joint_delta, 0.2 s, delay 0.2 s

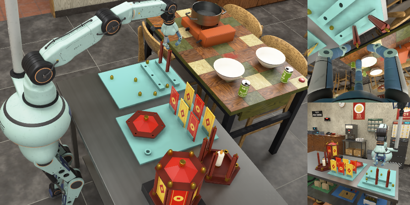R joints -6 58 34 -1 71 -24, 734 79 1051, 21 2 -98, 85 50 19, 47, tips 0 -31 147, 27 16 147, -28 16 147. Torso joints 312. Base. Camera -219 -1309 2186, 39 61 -69, 88 -47 8

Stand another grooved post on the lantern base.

R500509548500443500489t500506500i496497500m504498500 B500500500
